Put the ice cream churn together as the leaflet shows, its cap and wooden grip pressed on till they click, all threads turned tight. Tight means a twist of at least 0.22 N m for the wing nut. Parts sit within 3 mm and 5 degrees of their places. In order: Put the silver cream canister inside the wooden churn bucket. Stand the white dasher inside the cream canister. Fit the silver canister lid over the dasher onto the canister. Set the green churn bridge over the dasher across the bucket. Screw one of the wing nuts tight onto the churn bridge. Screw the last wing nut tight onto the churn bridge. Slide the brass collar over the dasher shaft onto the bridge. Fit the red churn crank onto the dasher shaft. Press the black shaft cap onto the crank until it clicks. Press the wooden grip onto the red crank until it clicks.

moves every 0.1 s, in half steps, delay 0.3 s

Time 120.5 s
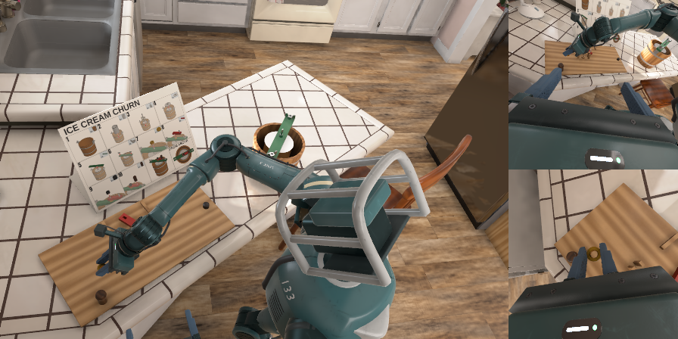C548 R433762382439579488480500598024e513702449 L481714326473545585593491535110e519751244

R574470576e581482569
R574472576e589486564
R575470574e599488561
R575472574500502500500e604492553
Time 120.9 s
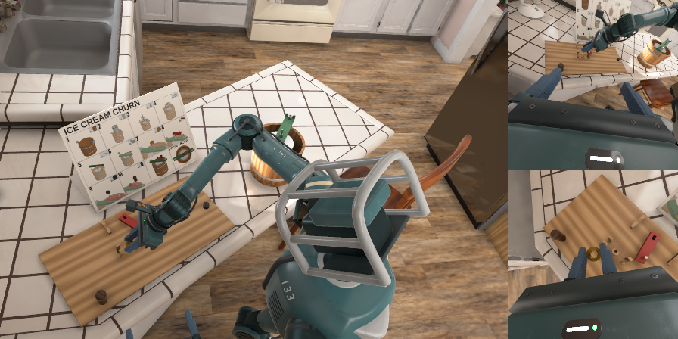C548 R449756398439579488480499598024e529698466 L481714326473545585593491535110e519751244

R574470576
R574472576
R574470576
R575470574
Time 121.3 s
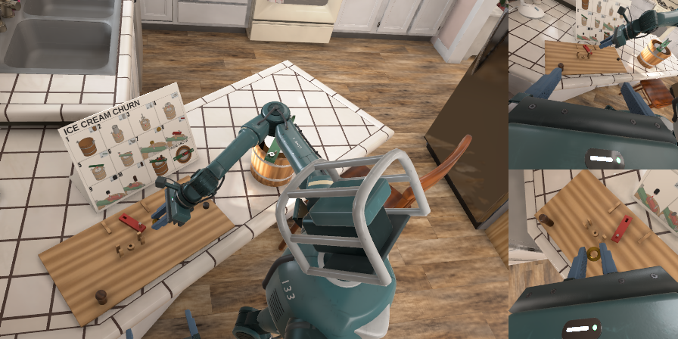C548 R465750415439579488481500598024e551696478 L481714326473545585593491535110e519751244

R574470576
R574470576
R576470577
R576470577
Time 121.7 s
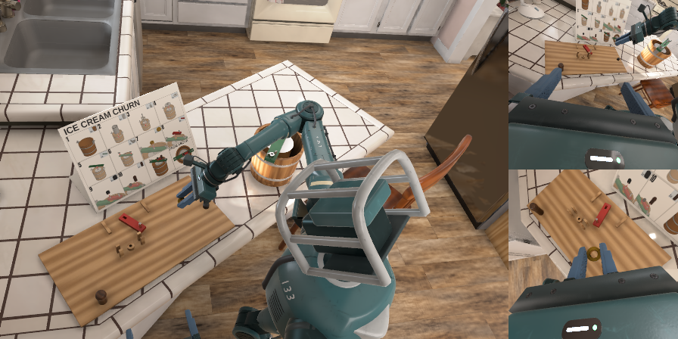C548 R481743431439579488481500598024e578698482 L481714326473545585593491535110e519750244

R576470577e608536463
R576470577e595540459
R574470576e579538457
R576472577
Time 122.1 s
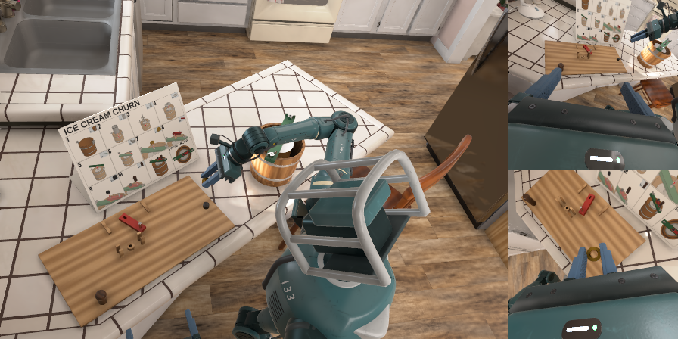C548 R498737447439579488481500598024e604705477 L481714326473545585593491535110e519750244

R576470577
R576470577
R574470579e533522470
R574470579e528522473
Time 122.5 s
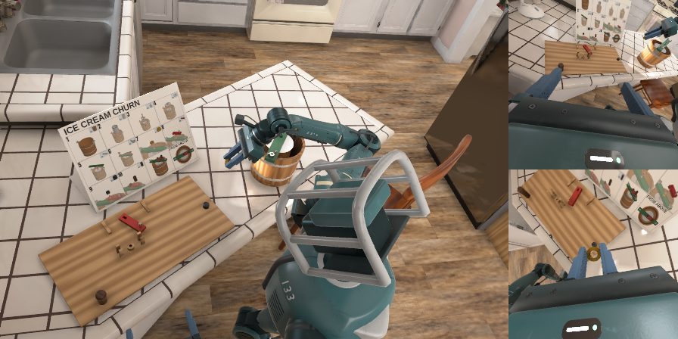C548 R514730463439579488481500598024e620712467 L481714326473545585593491535110e519750244

R576470577e519516479
R576470577501502498500e515506486
R576470577e507502493
R576470577
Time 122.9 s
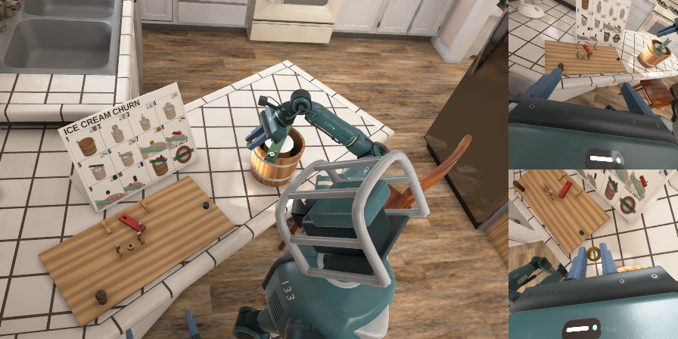C548 R530724479439579488481500598024e626716462 L481714326473545585593491535110e519750244

R569474570
R561482559
R546500546
R530518533
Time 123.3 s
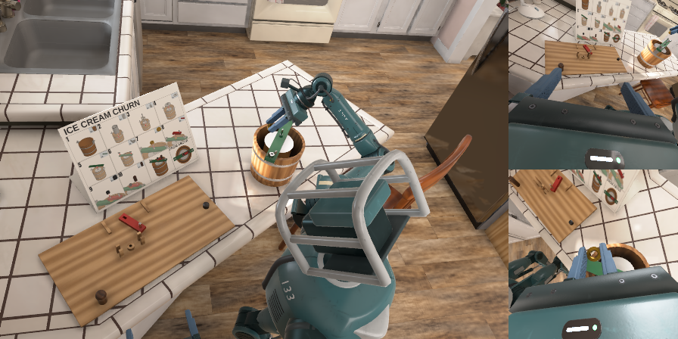C548 R546718495439579488481500598024e627715461 L481714326473545585593491535110e519750244

R516530519
R507530507e504518491
R503522502e503516492
R500514500e503506495
